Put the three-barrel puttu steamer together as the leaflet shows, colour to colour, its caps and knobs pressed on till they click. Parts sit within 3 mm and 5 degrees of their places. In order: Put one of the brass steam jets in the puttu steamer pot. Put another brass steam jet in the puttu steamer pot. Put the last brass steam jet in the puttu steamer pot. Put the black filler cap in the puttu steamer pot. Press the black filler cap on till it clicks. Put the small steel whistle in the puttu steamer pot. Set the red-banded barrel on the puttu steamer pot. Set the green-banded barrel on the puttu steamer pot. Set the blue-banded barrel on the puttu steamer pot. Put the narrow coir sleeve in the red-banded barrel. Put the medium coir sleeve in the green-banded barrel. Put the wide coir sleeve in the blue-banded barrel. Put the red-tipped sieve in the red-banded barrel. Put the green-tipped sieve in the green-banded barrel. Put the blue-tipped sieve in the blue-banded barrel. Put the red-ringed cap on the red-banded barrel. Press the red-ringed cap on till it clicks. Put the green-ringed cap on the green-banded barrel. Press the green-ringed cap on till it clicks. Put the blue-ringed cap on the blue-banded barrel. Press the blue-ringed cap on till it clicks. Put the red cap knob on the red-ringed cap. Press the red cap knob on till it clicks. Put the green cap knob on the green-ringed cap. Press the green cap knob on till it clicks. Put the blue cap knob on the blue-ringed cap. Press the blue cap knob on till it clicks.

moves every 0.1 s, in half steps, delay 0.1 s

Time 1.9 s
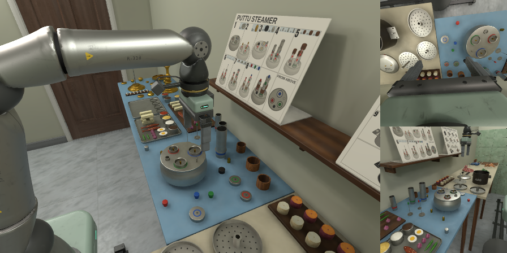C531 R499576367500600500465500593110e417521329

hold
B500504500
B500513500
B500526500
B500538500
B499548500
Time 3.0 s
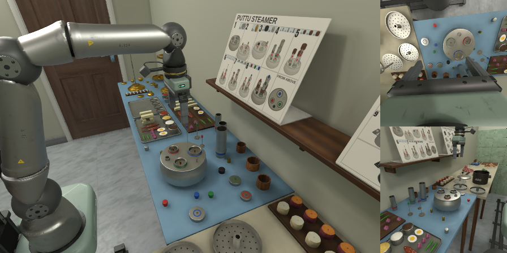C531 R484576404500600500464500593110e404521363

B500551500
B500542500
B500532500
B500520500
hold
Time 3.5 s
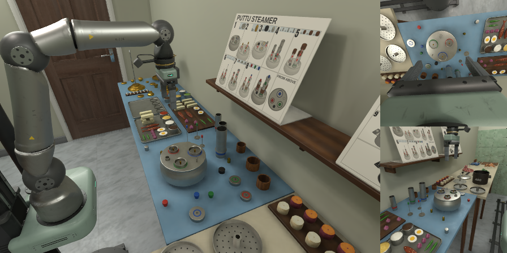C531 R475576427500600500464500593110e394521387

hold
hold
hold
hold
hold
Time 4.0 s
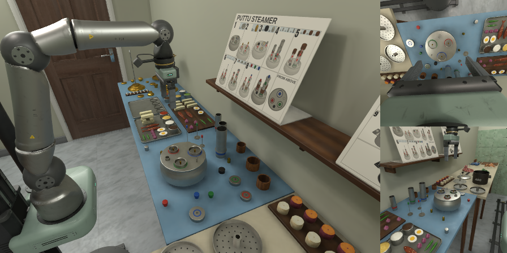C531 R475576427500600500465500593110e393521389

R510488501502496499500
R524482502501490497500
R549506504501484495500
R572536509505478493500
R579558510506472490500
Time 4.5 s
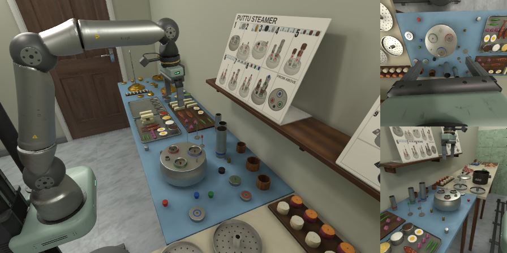C531 R483577428503600502456500590110e397522391

R577568509506468490460
R572568509507466489460
R571570508507464489460
R566568506508464491468
R564568507511466491500
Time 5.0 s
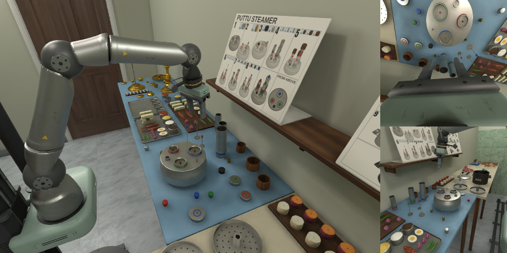C531 R504595430510599510429500571039e412528394

R562568508511466491500
R559566510509466492500
R558568508509466492500
R558570508512466493500
R556574509513466495500
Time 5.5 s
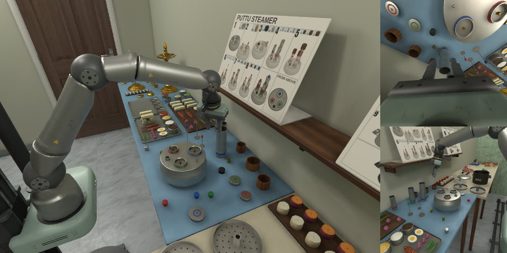C531 R521614432511597523410500544038e428537394

R554580510513466495500
R551584512511466496500
R549588513512466498500
R541590516512470498500
R531588514511474499500
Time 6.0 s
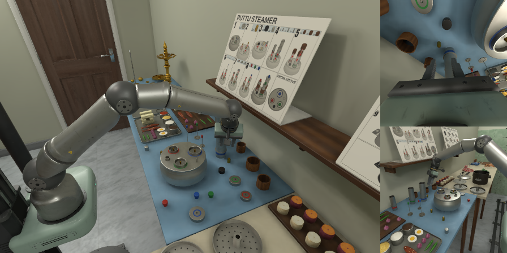C531 R536638435504593537401499512038e448555390

R517570513506480499500
R509550511504488500500
R501524506
R501508502
hold
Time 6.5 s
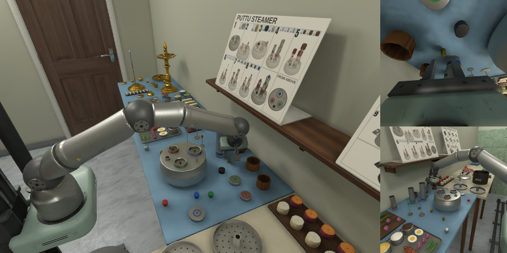C531 R539652438499591542400500499038e458570389

hold
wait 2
R500500500500498500500
hold
hold
R498508501
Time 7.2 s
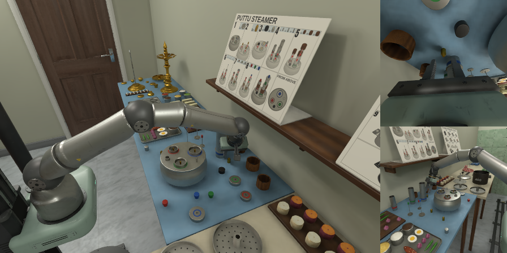C531 R539652438499591542400500498038e458570389

R499518503
R499530505
R500536507
R500532507
R500522504
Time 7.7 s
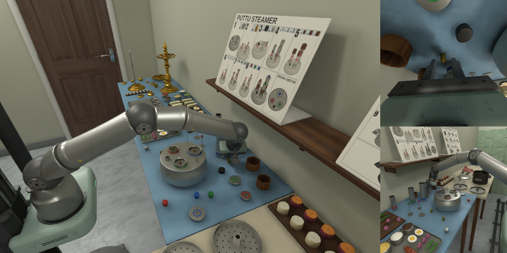C531 R539659440499591542400500498038e459573389

R501510502
R501504502499502498500
hold
R498500501500500500500
hold
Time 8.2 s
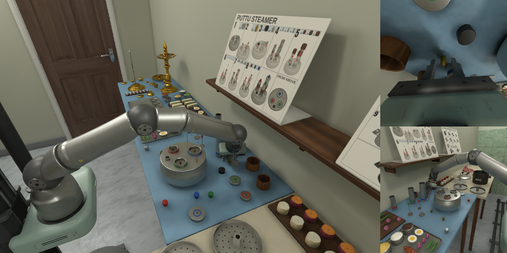C531 R539661440500591542400500499038e459574390

R500500500500500500462
hold
hold
hold
R499490498
R499474498
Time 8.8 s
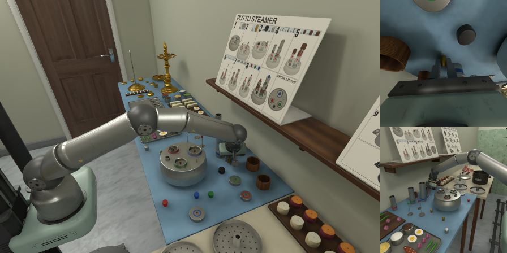C531 R539661440500591542400500499015e459574390

R487452498
R469434495
R452426488
R440430484
R433438483
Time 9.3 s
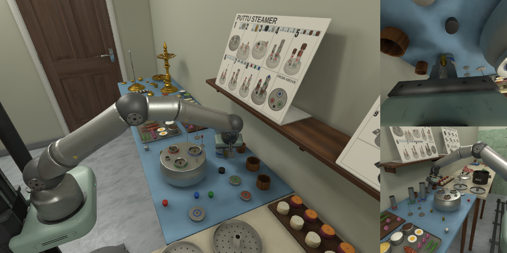C531 R533647439500591542400501499015e453561387

R427442484
R424444484
R423448482e430434490
R423456482
R425466481
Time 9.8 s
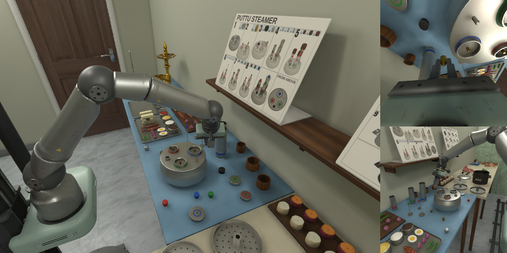C531 R512631434500591542400501499015e434540383

R440486484
R463508491
R483516498
R495510499
R500504500
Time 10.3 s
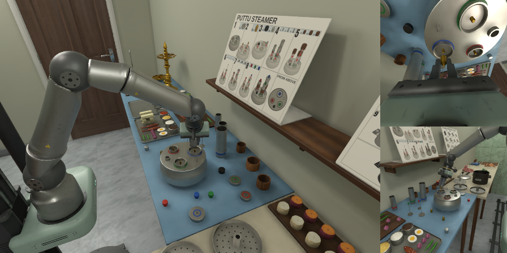C531 R498629431500591542400500499015e423532381

hold
hold
hold
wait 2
R500508500
R500518500
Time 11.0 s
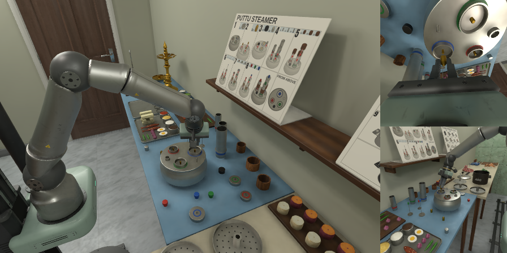C531 R498629431500591542400500499015e423532381

R502520499
R502518499
R500516500
R500514500
R500508500
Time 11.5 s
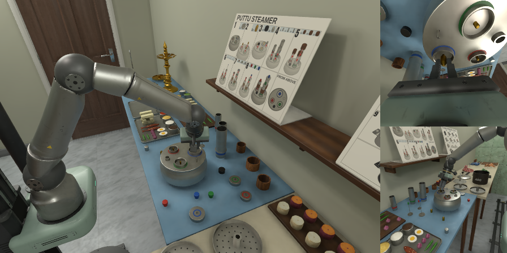C531 R499634431500591542400500499015e426534380

hold
hold
R500500500500500500510
R500500500500500500509
hold
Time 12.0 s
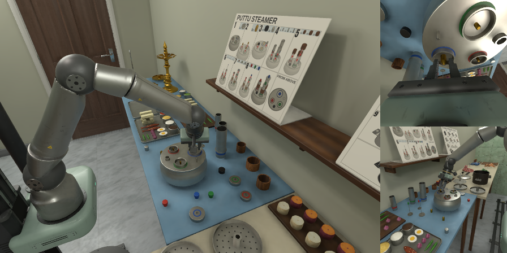C531 R499635431500591542400500499025e426534380

hold
R500488500
R498468501
R493460516496502500500
R483468542488504500500
R470490568481506499514
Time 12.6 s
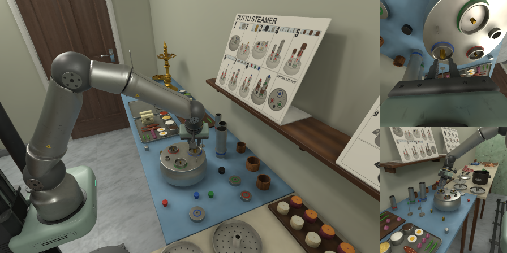C531 R498629432500591541400500500024e423532381

R464514583475510501500
R464536585471512502500
R466552582470512501500
R470566568471512502500
R477580552474510503500
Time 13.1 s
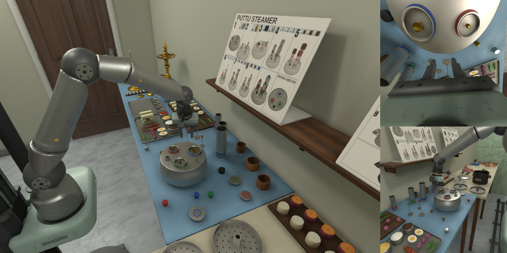C531 R489635454502598518400500509038e422534399

R488578532479508503500
R495560515485506502500
R498538504493504500500
R498516501
R499504498500500500500
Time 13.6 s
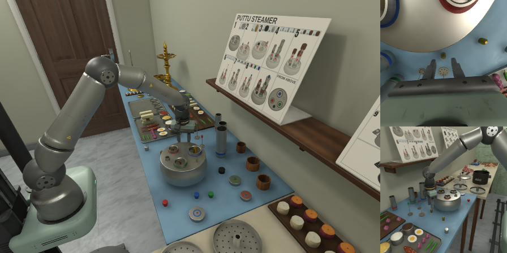C531 R486653462500600501401500516038e427543414

hold
hold
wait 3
R500508500
R500518500
R500528500498500501500
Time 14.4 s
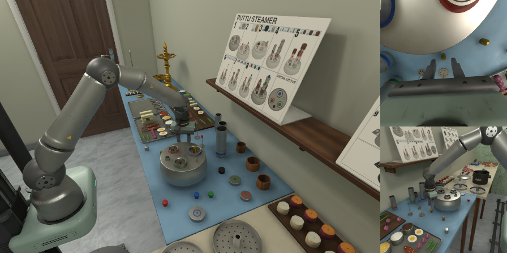C531 R486654462500600500401500516038e428544414

R500532500
R500528500
R500520500
R500510500
hold
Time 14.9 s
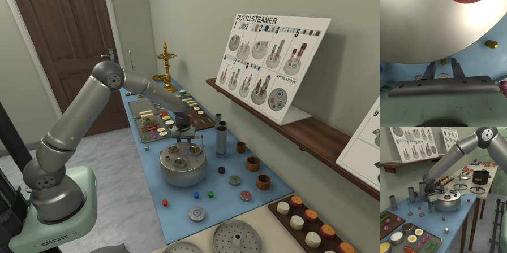C531 R486661462500600500401500516038e430547416

hold
R500500500500500500462
hold
hold
hold
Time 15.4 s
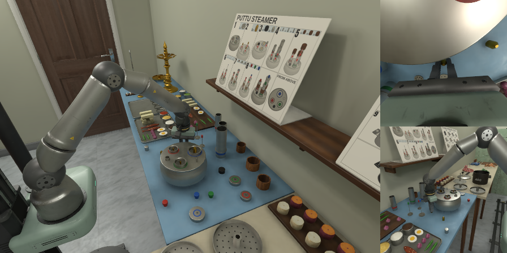C531 R486661462500600500401500516015e430547416

R500498500
R500480500
R502458499
R502430496
R501408490
R501400481
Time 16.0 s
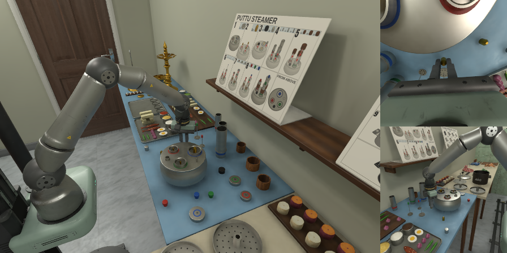C531 R486650461500600500401500516015e427544414

R502408467
R502426443
R502442423
R498460409
R495474402
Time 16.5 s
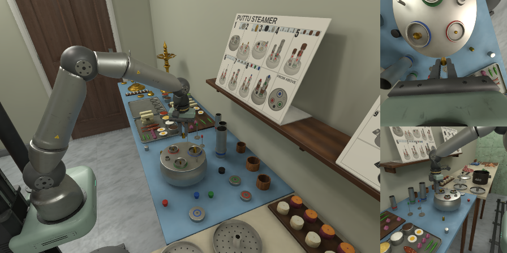C531 R486628446500600500401500516015e418533403

R494482400
R494490400
R493500403
R492508413
R495518438
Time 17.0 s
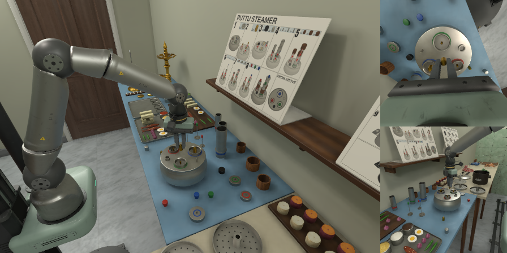C531 R484626419500600500401500516015e409526390

R498524464
R499518487
R498506497
R500500500
hold
hold
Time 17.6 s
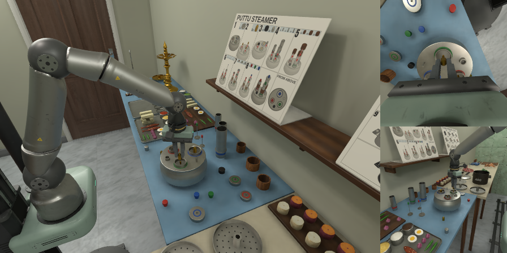C531 R483629412500600500401500516015e408525388

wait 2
R500510500
R502520499
R502522499
R500520500
R500518500
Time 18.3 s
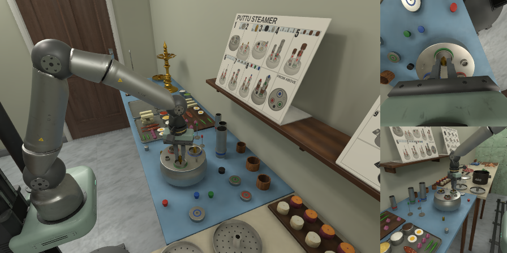C531 R483633411500600500401500516015e410526388

R500516500
R500510500
hold
hold
hold
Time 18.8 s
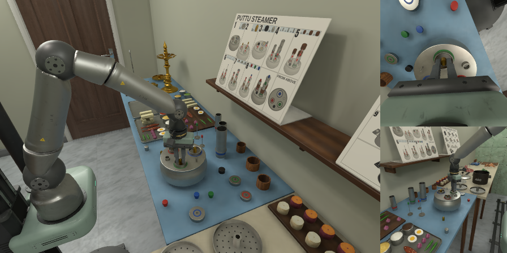C531 R483636412500600500401500516015e412527389

R500500500500500500510
R500500500500500500509
hold
hold
R500490500
R500472500
